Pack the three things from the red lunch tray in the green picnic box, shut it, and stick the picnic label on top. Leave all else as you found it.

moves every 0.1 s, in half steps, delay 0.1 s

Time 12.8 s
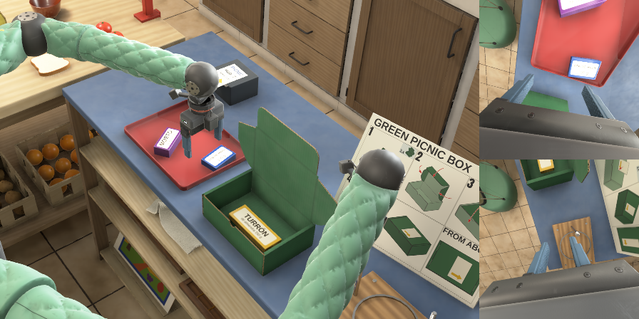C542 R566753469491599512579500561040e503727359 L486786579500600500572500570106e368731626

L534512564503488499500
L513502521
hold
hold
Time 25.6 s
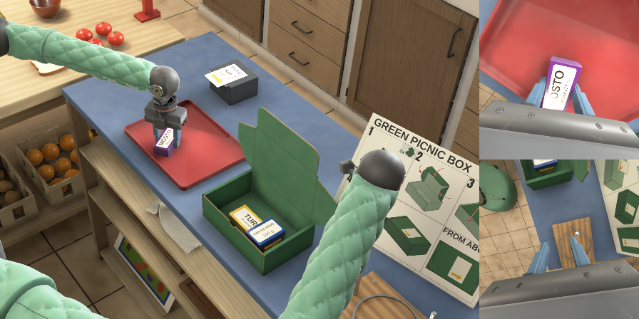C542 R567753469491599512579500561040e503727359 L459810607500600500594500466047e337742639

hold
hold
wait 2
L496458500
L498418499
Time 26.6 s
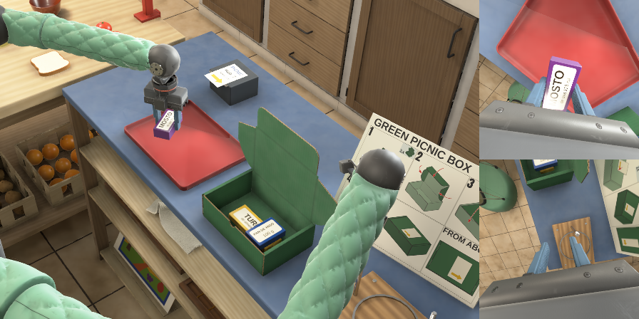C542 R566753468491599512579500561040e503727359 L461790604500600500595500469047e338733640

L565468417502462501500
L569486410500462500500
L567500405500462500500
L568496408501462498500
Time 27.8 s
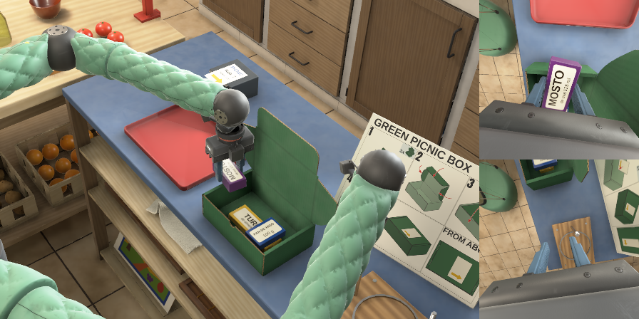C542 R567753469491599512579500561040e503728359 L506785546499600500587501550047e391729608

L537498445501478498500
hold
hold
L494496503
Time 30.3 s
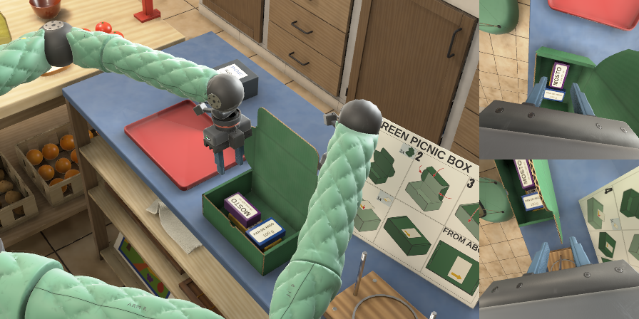C542 R562754507490599512579501561040e516728388 L504772546508599491579500561046e388727611

R496494495 L489418563487500490500
L516442572
L536468577e517492487
L551484571e531492474
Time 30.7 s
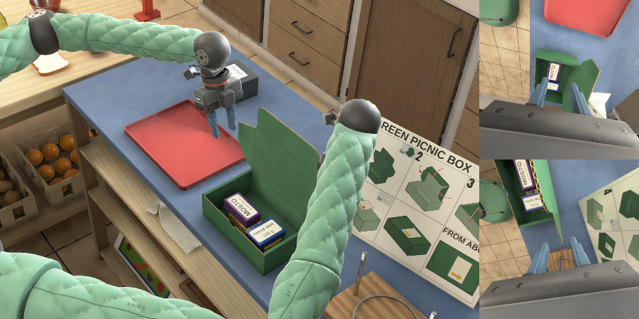C542 R562753507491599512579500561040e516728388 L502756559514597482579500561040e379724618

L550492564500500500500e539496469
L531496541
hold
hold
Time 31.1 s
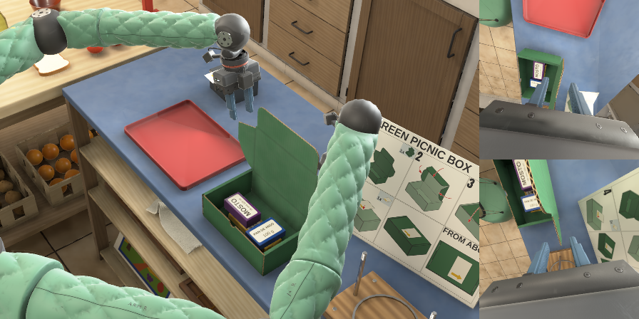C542 R563754507490599512579500561040e516728388 L512754572513597482579501561040e383722615

L496496500
hold
hold
L499500497
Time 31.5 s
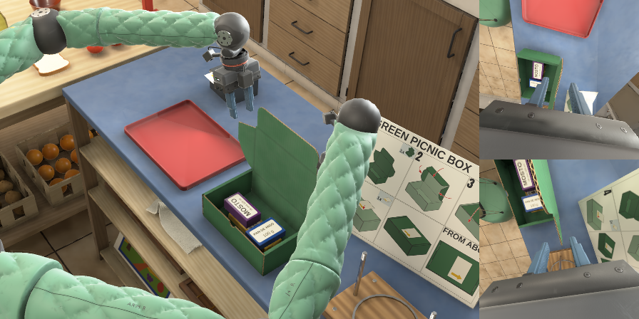C542 R562753507491599512579500561040e516728388 L512754572514597482579500561040e383722615

L499500497
hold
hold
R494518503500500500495 L498518496500500500495
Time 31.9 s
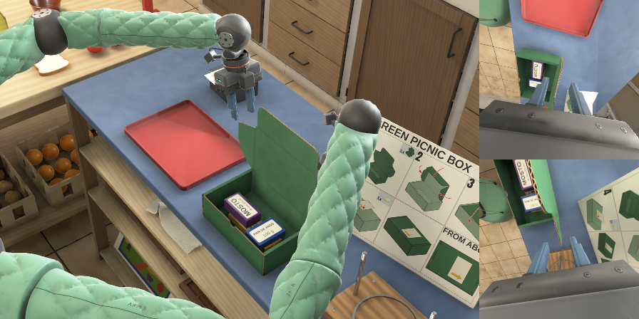C542 R562754507490599512579500561040e516728388 L512754572514597482579500561040e383722615

R491542507500500500490 L502542492500500500490
R491558507 L504558489
R494552506 L503550490
R494530503 L501530494
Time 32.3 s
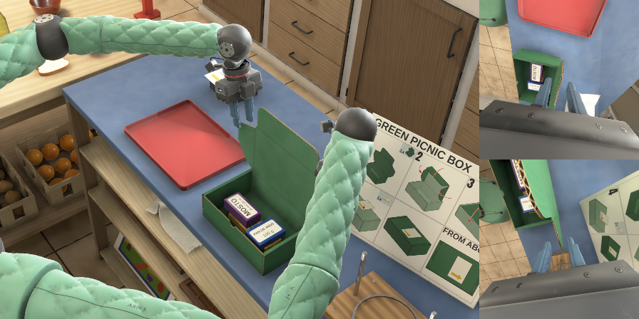C542 R561761508490599512579500561030e516731387 L513762570513597482579500561030e384726614

R495506501 L497506498
hold
R496494500500500500470 L496494500500500500470
hold
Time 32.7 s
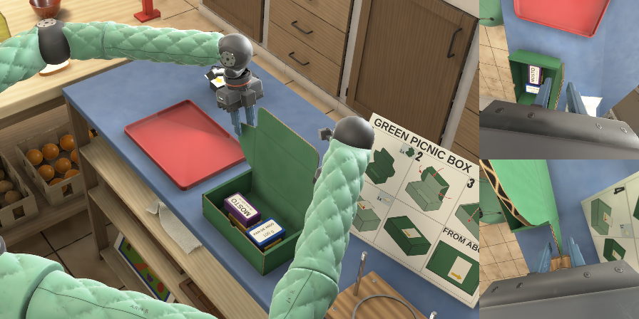C542 R561766509490599512579500561030e516732387 L513766570514597482579500561030e384729614

L497498501
hold
L496498500
hold
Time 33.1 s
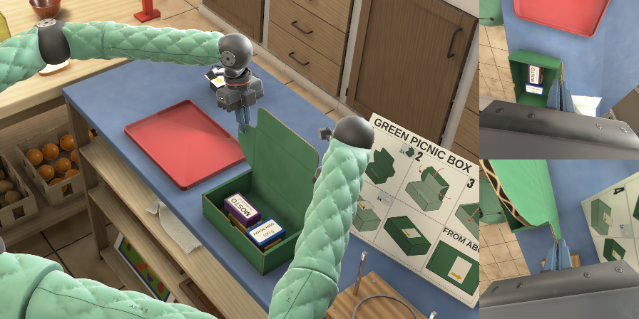C542 R561766509490599512579500561002e516732387 L514766570514597482579500561002e384729614

hold
R493498496500510500500 L493498496500490500500e509502493
R490498494500520500500 L490498494500480500500e505502496
R486498492500530500500 L487498490500470500500e501502498
R483498493500540500500 L485498489500462500500e504502498
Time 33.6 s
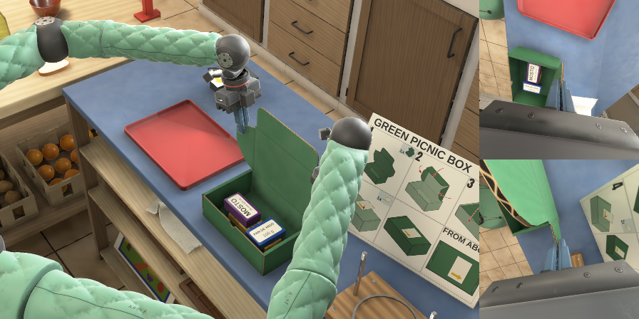C542 R560766508492599514585499553002e515731385 L513766569516597484572499569002e383728615

R482498494499546502500 L486498487499454502500e505498496
R481496493499552502500e499502497 L486498485499450502500
R480496495499554502500e499494497 L488498481499448502500
R479496497500552500500 L490498482500448500500
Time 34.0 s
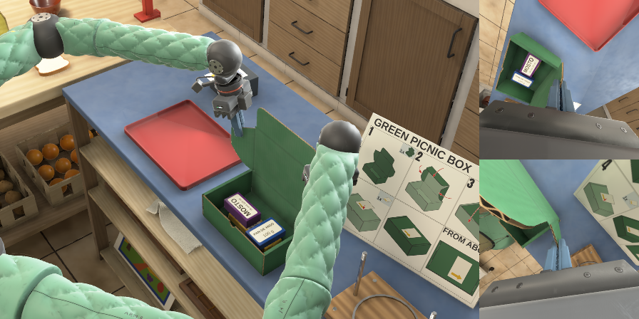C542 R557766507497599516598500522002e514731381 L511766566520597490545499589002e381726617

R478496499500552500500 L491498481500448500500
R477496500499552502500 L493498480499448502500
R477496503499554502500 L495498481499448502500
R476496505499554502500 L496498479500448500500
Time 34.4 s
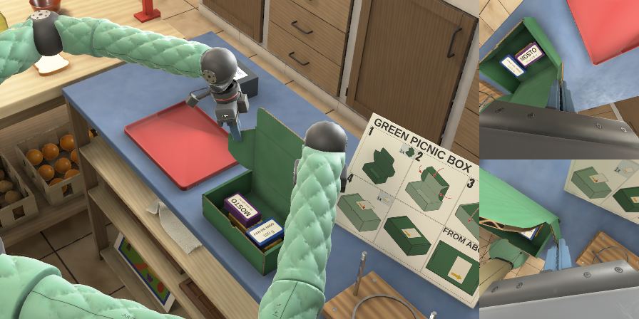C542 R553766507503599516599500484002e512731379 L509766562523597498508500600002e381724616

R476498505500552500500 L497498477501448498500
R476498505501550498500 L497500477501450498500e528494477
R475500504504550498500 L497500477501452494500e524490479
R475500504506548494500 L495502476502454492500
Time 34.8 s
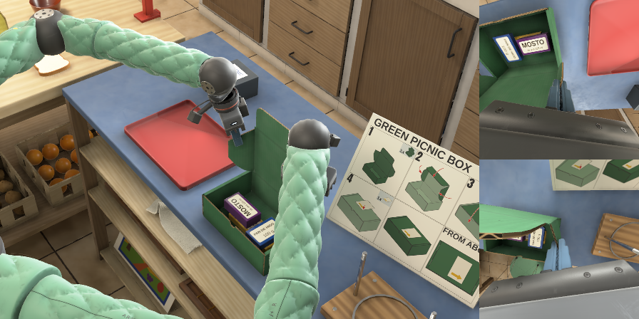C542 R548766508510598515585499448002e512731378 L509766558523597508470499596002e384721614

R473502503510546492500 L495504476504454489500
R474504501512542491500 L494506475506458485500
R471508497517534487500 L489510475509466480500
R472512493519524483500 L484512477511476477500
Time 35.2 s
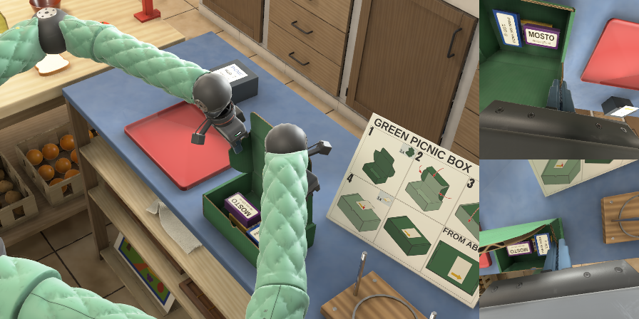C542 R544767508522596518564500423002e511731375 L509768553528594521441500581002e387719611

R472514488521518480500 L480514479515484474500
R473516487519512479500e481502461 L477518480515490474500
R476518486520506477500e478502459 L478520482517494475500
R476520486519502476500e478504459 L477522484520496474500
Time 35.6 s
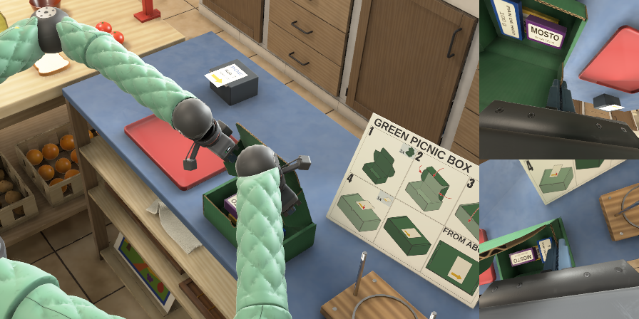C542 R539771506540587529555503416002e507732366 L505771549543583535433503574002e386719612

R479522485519500476500 L479522485519500476500
R480522486518500478500 L482522487518500478500
R483518490515500483500 L485520489516500481500e509508493
R486516492512500484500 L486518492512500484500
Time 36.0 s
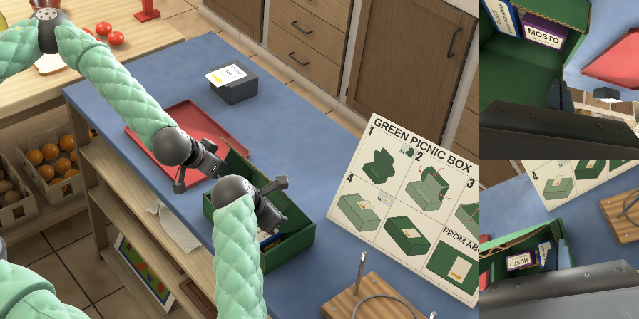C542 R535776503555573541555505417002e501732356 L502776546556569546433505574002e386720613

R491508495 L490510494508500491500
R494500499501500498500
R497496501499500502500
hold
hold
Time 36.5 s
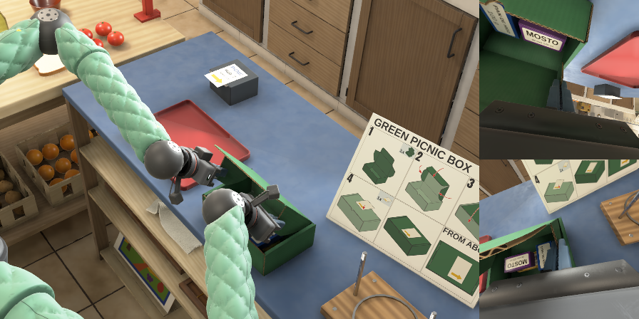C542 R534778502559568544556505417002e499733352 L501778545560563549434505575002e386720612

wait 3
R496494500
hold
hold
L497498498500500500520
hold
L498498499
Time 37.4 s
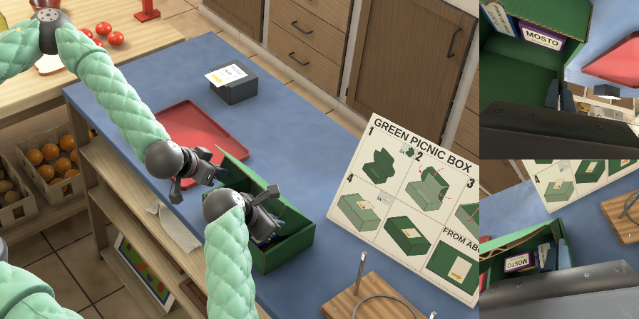C542 R534778502558568544556505417002e499733353 L500778545560563549433505574017e386720612

hold
L486486496500500500506
L463468488
L453460486500508496500
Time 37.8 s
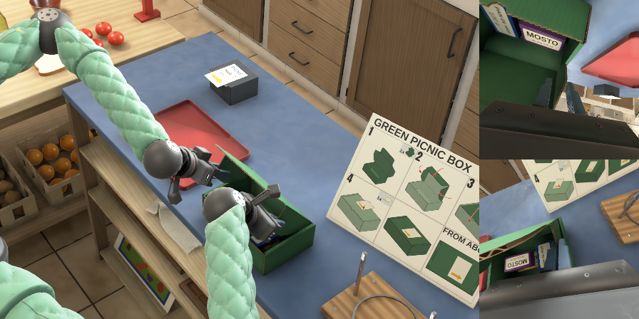C542 R534778502558569543556505417002e499733353 L499777544560563549433505574028e386720612

L457466494502522492500e461486531
L466478506502536489500e443494543
L475486511504548486500e420500557
L479494516503554483503e409516560
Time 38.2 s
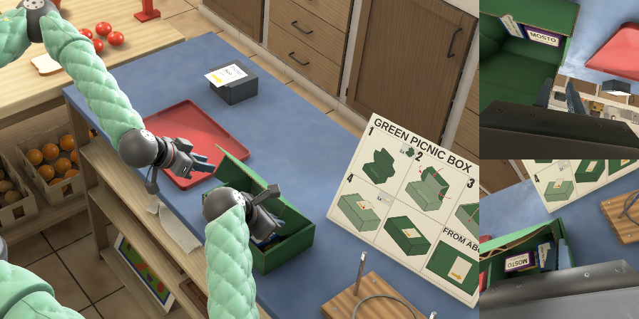C542 R534778502558569543556505417002e499732353 L491771544572559537449508586028e376716619

L483494518503556483500e407522557
L481492517503558483500e400520555
L480494514504558481500e406520547
L482492510504556481500e415516538
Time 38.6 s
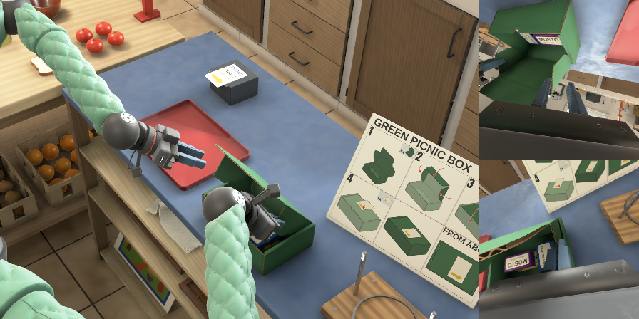C542 R534778502558569543556505417002e499733353 L487770547588548505489509599031e356718632

L486490508503556483500e431506527
L489488507505556480500e445504519
L494482506510552476500e459512515
L501480503514548471500e476526509
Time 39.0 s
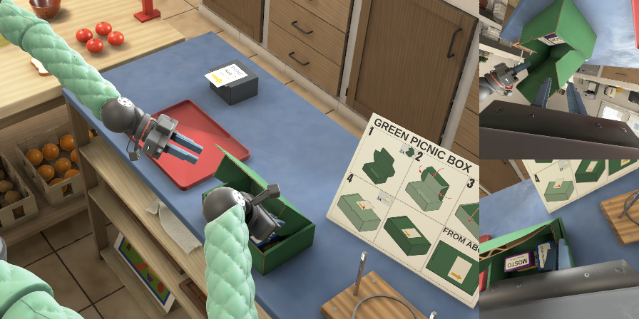C542 R534778502558569543556505417002e499733352 L485768549589536471530504595031e340719639

L505478499516546468500e487538506
L509476496517546463500e499544502
Re507498509 L512470495517546463500e511546497
L513474494519544463500e519556495
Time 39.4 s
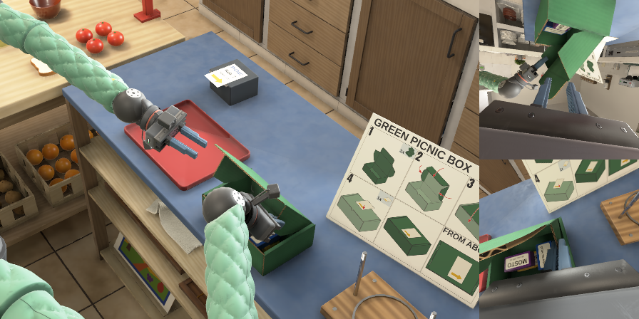C542 R534778502558569543556505417002e499732352 L487763548582521446557483580031e335725640

L513480494518540462500e526564492
L516466493518536457504
L518470492517530455500
L522472485514522457500
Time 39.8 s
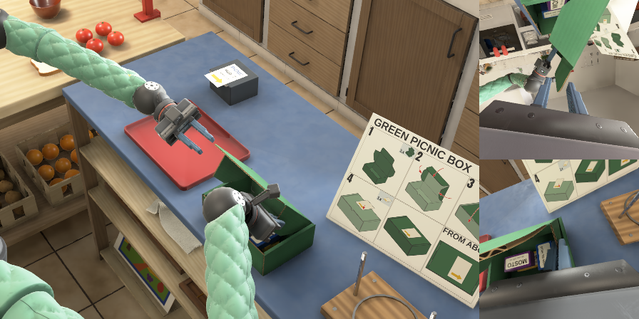C542 R534778502558569543556505417002e499733352 L491758547567508426568454557031e338735639

L528480477508512470500
L532486465505506484495
L532492456
L524494463499500497467
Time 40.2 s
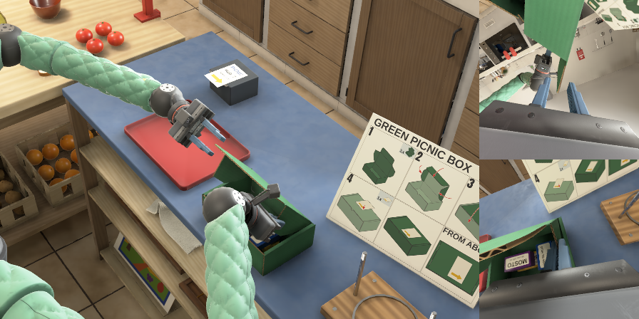C542 R534778502558569543556505417002e499733352 L497755541561501421563438548030e346746635

L511496481
hold
hold
hold
hold
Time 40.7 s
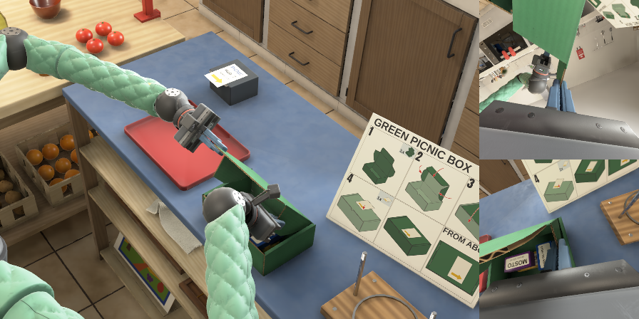C542 R534778502558569543556505417002e499733352 L500755538561500421562438548002e351747633

R497496501501500498522
hold
hold
hold
R495494497
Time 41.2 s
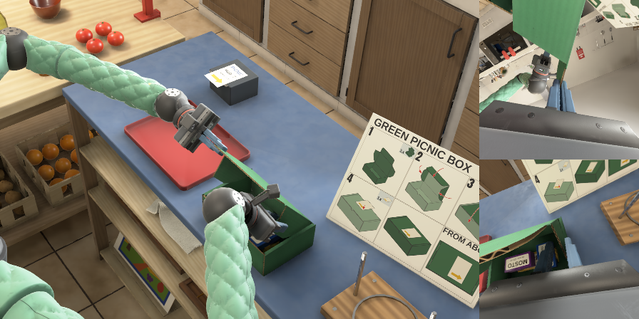C542 R534778502559568544556505417024e499733352 L500755538561500421562438548002e351748633

R492490493498498499500
R479474485
R457448470498498499500
R442434461495488501500
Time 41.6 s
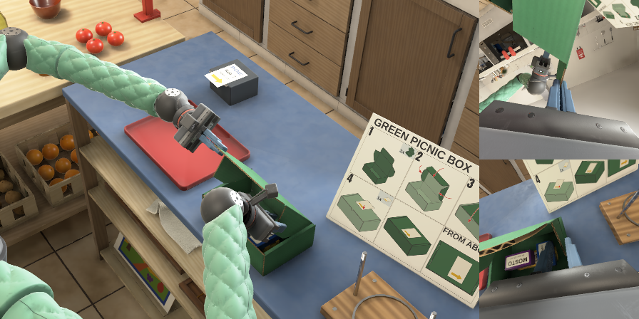C542 R532776501559568544556504418024e497732351 L500755538561500421562438548002e351747633

R440436460484470504500
R443442467475456506500 L497500498504500498500
R445448475473452507500 L493502496509500489500
R453456489473452507507 L490508494518500478500
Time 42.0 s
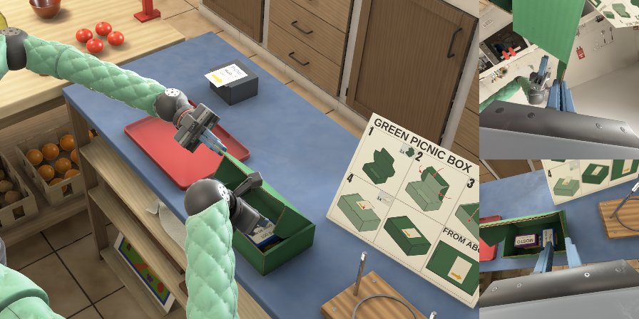C542 R520763493549574546571498429024e491729342 L500755538561500421561437547002e351748633

R462464510473452507500 L486512492527500465500
R474476533473452507518 L484518491535500456500
R484484551473452507500 L484520491538500451500
R491490562473450507511e567502599 L486524492540500447500e501536491
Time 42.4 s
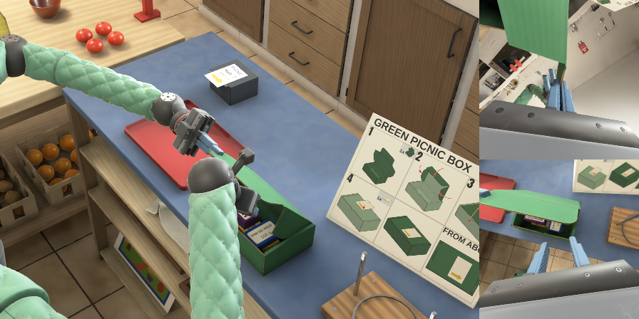C542 R512756494529585544591491459042e494728346 L498758536561500421545417534002e349754633

R494494566474452505500 L488524493540500447500e497562485
R495492569474452505511 L491524492543498446500e496578479
R493494568474454505500 L491526495541498445500e497576477
R496490567474454505511 L495522497541498445500e501564478
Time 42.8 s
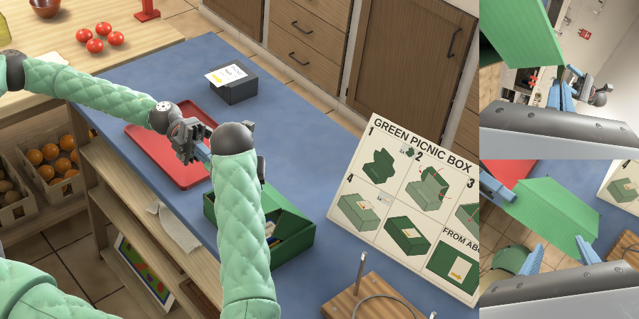C542 R512755508510594533600491496064e507729366 L496764534561500421509401507002e347766631

R497492565474454505500 L497524498542500448500e501568475
R496496562472452504511 L498524499542500448500e502568473
R496504554474452505500 L499520502539500449500e502560473
R493524540475456504500 L502518501536500454500
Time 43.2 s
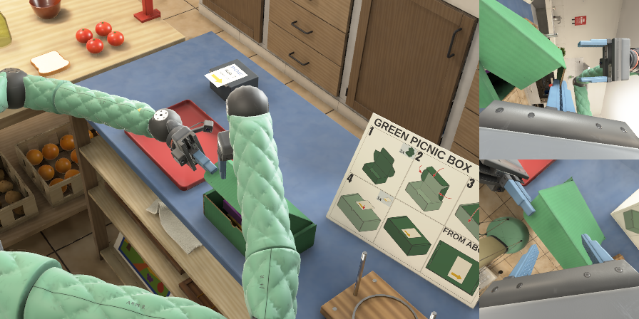C542 R512755522497599515595498532086e517728391 L496769534561500421471407478002e346779627

R490556524477462503500 L503514502531500458500
R489576510482468503488 L502510501523500469500
R491574499489478503500 L500504500512498484500
R493548496496490500500 L498496499503498495514
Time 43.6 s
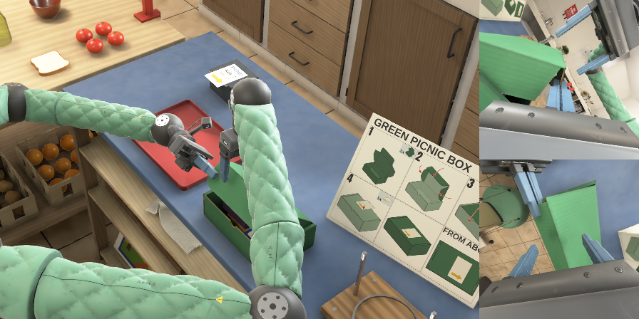C542 R511766528492600496581509558086e520731406 L497773535561500421446426459002e346787623

R496520495
R497500498
R497496501500500500500
L495498501496500507506
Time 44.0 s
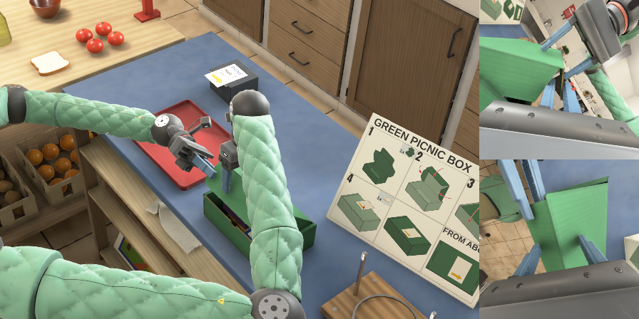C542 R510772528492599494579510561074e520733406 L496773535561500421445428458016e345788623

L491494504488500516500
L476492521485500517500
R496496500 L452492551489500515500
L464494569503506506494
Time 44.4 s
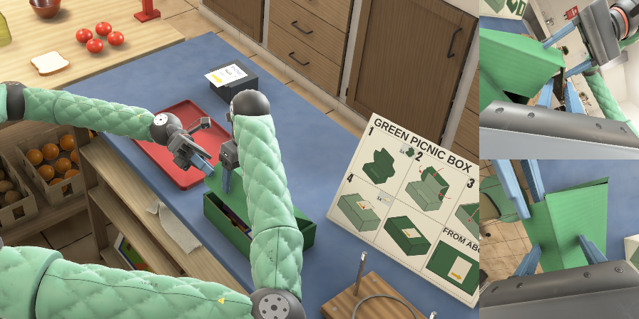C542 R510772528491599494578511561074e520733406 L495773536561500421451421463022e343786625

L511498569523518500500
L555504560536528498487
L577506559542532495500
L582508555545534494500
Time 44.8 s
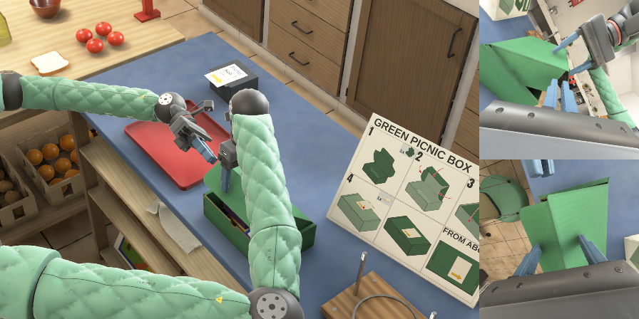C542 R510772528492599493578511561074e520733406 L496773551552512415449425458009e345778628

L579510551547534495500
L580516538549534496492
L578530513547534495500
L574544485548532493500
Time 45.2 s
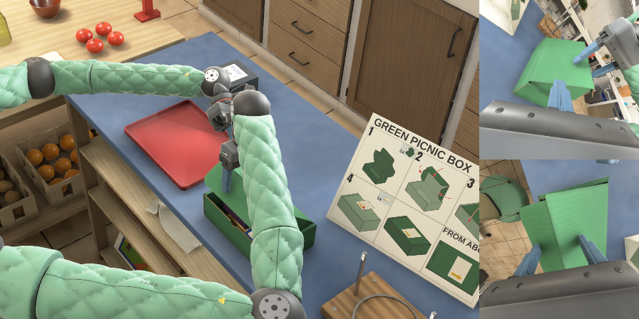C542 R510772528491599493579511561074e520733406 L514777561531539413434443451000e370761620

L569554461545532494500
L568560447545532494500
L567562442545530494500
L545552450537522496500
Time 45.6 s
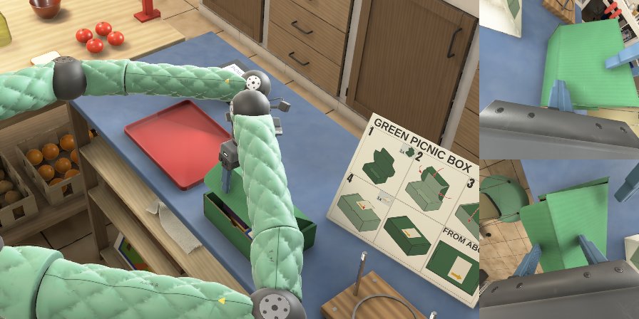C542 R510772528491599493579511561074e520733406 L530788555513564424420461454000e395750602

L514538457523514497500
L494522475511506497500e523500469
hold
L494498494
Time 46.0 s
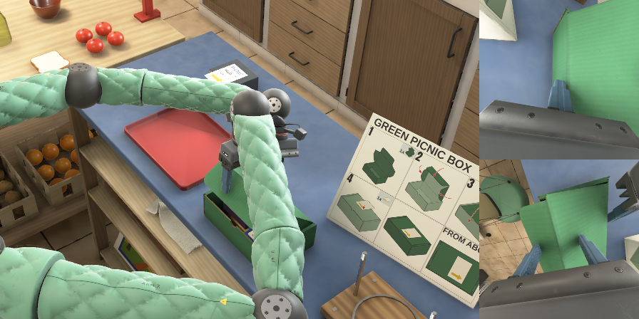C542 R510772528491599493578511561074e520733407 L535797547506576436414471458000e404746591

hold
hold
hold
R500500500507500492495
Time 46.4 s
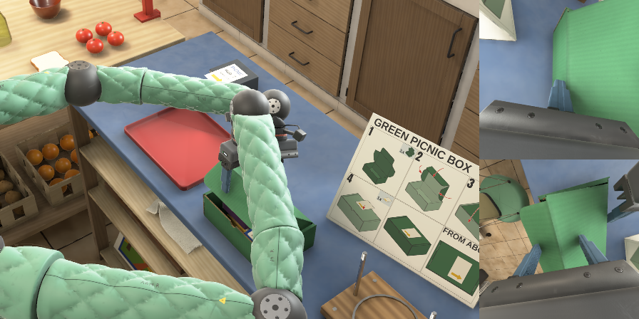C542 R510772528491599493578511561074e520733406 L535797547506577436414472458000e404745592

R501504503513500482489
R501508503518500478500
R501510503520500474490
R503512502521500473500
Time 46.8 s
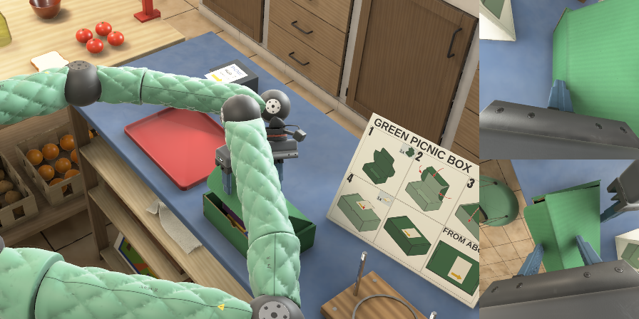C542 R511774528503600503579496561059e520733403 L535797546506577437414472458000e404745591

R501514503522500471490 L497500498
R499518502525500469494
R497520498525500469500e490512462
R495522497523500472500e491508464
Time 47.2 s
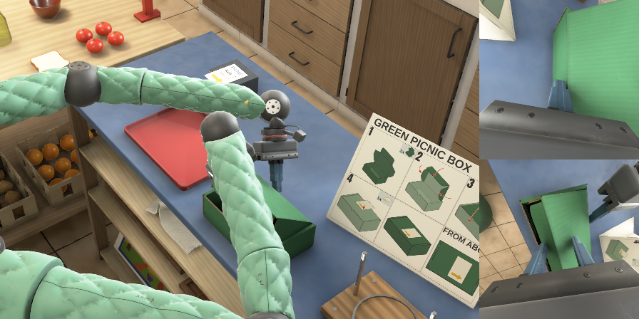C542 R511777528524595519575470558051e518735396 L535797546506577436414472458000e405746591

R491526495521500473500e491512467
R490526494518500478500e492518474
R490526494513500482500e494518478
R491524495512500484500e494520487
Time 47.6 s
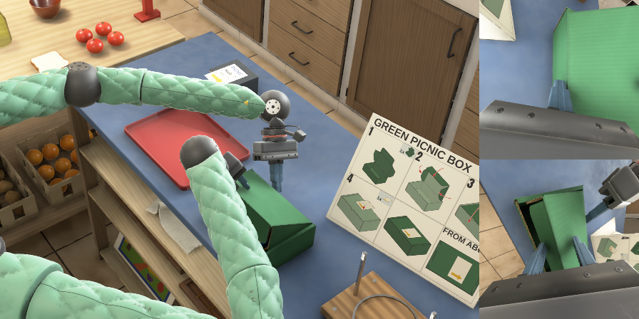C542 R509782527540586531569450553051e516736389 L535797546506577436414472458000e405746591

R490524494511500485527
R482524487502500497500
R474522480493500508500
R477524484490500513500
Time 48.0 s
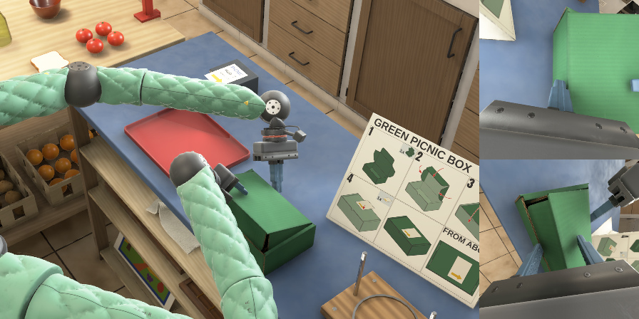C542 R507788525544583534566444551077e515739385 L535798546506577436414472458000e405746591

R483526490490500513500
R486530492490500513500
R490530494491500511500
R493524496493500508500
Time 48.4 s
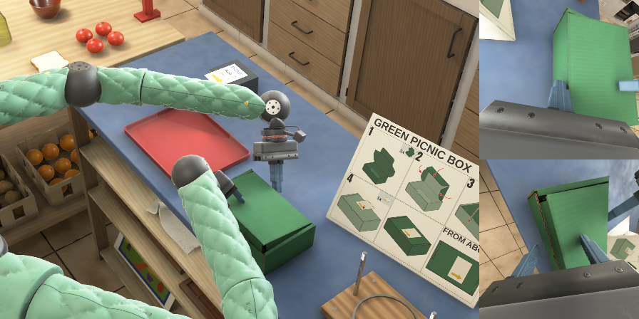C542 R504794523537589528570454554079e515740386 L535798546506577436414472458000e405746591

R495518497494500506500
R496510500
R496506500
hold
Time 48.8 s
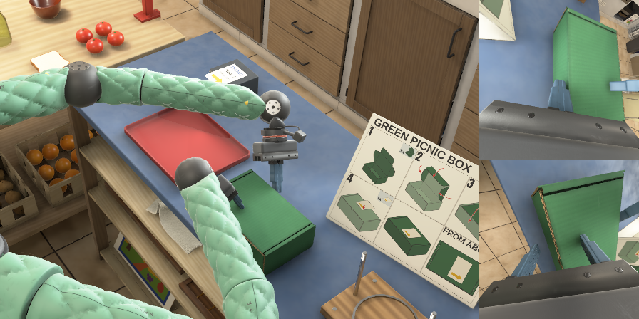C542 R504797523534591526572458555079e515742387 L535798546506577436414472458000e404746591

hold
R497498501
hold
R498490499 L496490502
R499454497 L492456514
R506418494501498503485 L486422531501500498510
